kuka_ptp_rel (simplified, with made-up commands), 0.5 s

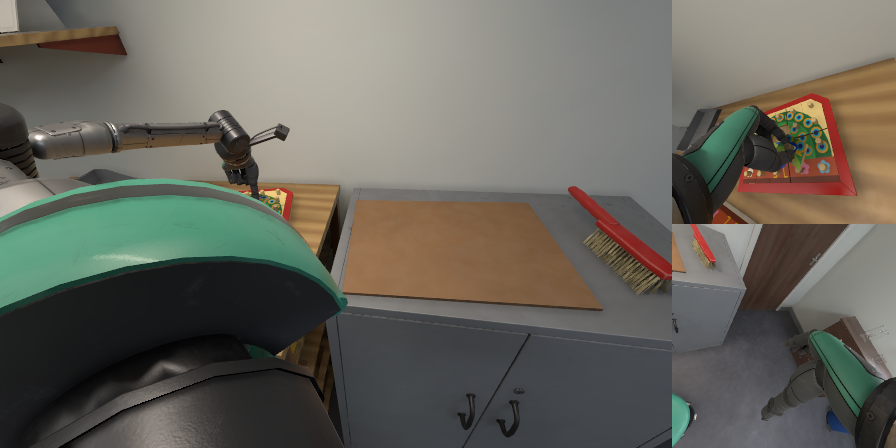R joints 109 96 -60 138 -82 94 -138, 319 -300 1205, 0 0 -100, 100 0 0, 96, tips 15 -12 123, 21 106 124, 4 106 125, -13 107 122, -28 104 102. L joints 70 127 -85 100 66 -54 70, 195 748 991, 1 0 -100, -15 -99 0, 0, tips 15 -36 125, 16 -59 126, 7 -45 67, -10 -42 59, -22 -40 54. Torso joints 289. Base. Head 60 35. Camera 79 77 1358, 36 71 -60, 86 -50 -7

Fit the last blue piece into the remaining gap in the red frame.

R: PTP_REL {A1 -0.07, A2 0.14, A3 -0.09, A4 0.10, A5 -0.05, A6 -0.14, A7 -0.03}
L: PTP_REL {A1 -1.06, A2 -14.08, A3 2.07, A4 -23.02, A5 -0.77, A6 -15.97, A7 17.73}
L: GRIP(0.0)
